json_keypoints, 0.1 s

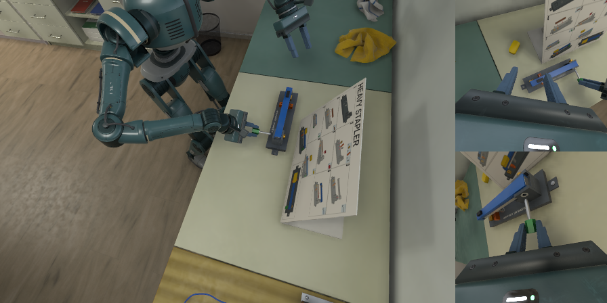R 504 -134 60, 39 58 -72, 29 -82 -50, 21. L 522 136 237, 60 -16 -78, -26 -97 1, 54. Base. Camera 802 -548 851, -36 32 -88, 79 60 -11
{"right": {"points": [458.1, -203.5, 146.1, 498.6, -117.8, 69.8, 510.3, -151.1, 49.5]}, "left": {"points": [450.5, 156.1, 330.7, 512.9, 100.9, 236.8, 531.7, 172.1, 236.4]}, "base": [0.0, 0.0, 0.000]}

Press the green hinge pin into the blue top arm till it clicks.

{"right": {"points": [458.9, -203.8, 146.5, 501.0, -122.7, 67.3, 509.4, -146.5, 52.8]}, "left": {"points": [450.4, 155.9, 330.8, 512.8, 100.7, 236.9, 531.6, 171.9, 236.4]}, "base": [0.1, -0.2, 0.000]}
